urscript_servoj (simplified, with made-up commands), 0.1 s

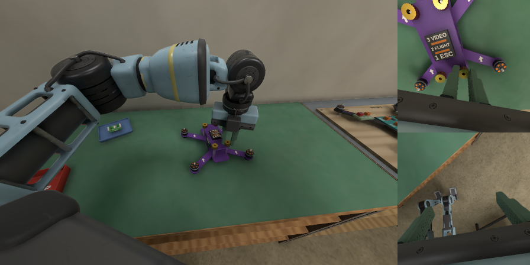R joints 26 122 29 122 128 -90 42, 366 -339 206, 0 0 -100, 0 -100 0, 110. L joints 132 16 -90 89 -80 93 -101, 516 32 80, -1 0 -100, 10 -99 0, 17. Torso joints 331. Base. Head 19 44. Camera 216 27 386, 68 24 -69, 33 -95 0
right: servoj([0.4605, 2.1226, 0.5103, 2.1343, 2.2324, -1.5672, 0.7357])
right: rq_move(0)
left: servoj([2.3007, 0.2876, -1.5718, 1.5584, -1.4006, 1.6185, -1.7642])
left: rq_move(216)
set_torso([0.331])
set_base([0.000, 0.000, 0.0000])
set_head([0.3317, 0.7608])

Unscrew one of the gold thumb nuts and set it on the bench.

right: servoj([0.4547, 2.1205, 0.5065, 2.1368, 2.2271, -1.5620, 0.7354])
left: servoj([2.3117, 0.2863, -1.5995, 1.5591, -1.3883, 1.5907, -1.2619])
left: rq_move(226)
set_torso([0.333])
set_base([0.000, 0.000, -0.0001])
